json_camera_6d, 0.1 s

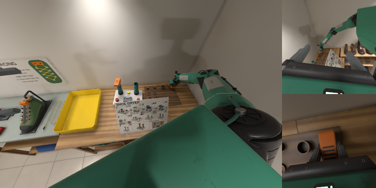R 356 -106 1093, -5 25 97, 99 -10 8, 41. L -352 -11 257, 93 -22 31, 30 92 -25, 110. Base. Head -27 52. Camera 859, 0 -61 -79
{"right": {"position": [0.356, -0.106, 1.093], "rotation": [-0.121, -0.962, 0.247, 0.992, -0.105, 0.076], "gripper": 0.041}, "left": {"position": [-0.352, -0.011, 0.257], "rotation": [0.228, -0.322, -0.919, 0.301, 0.921, -0.248], "gripper": 0.110}, "base": [0.000, 0.000, 0.000], "head": [-0.473, 0.908]}

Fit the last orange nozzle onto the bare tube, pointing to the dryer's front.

{"right": {"position": [0.356, -0.115, 1.083], "rotation": [-0.121, -0.961, 0.247, 0.992, -0.105, 0.076], "gripper": 0.035}, "left": {"position": [-0.352, -0.010, 0.257], "rotation": [0.228, -0.321, -0.919, 0.301, 0.921, -0.247], "gripper": 0.110}, "base": [0.000, 0.000, 0.000], "head": [-0.472, 0.907]}
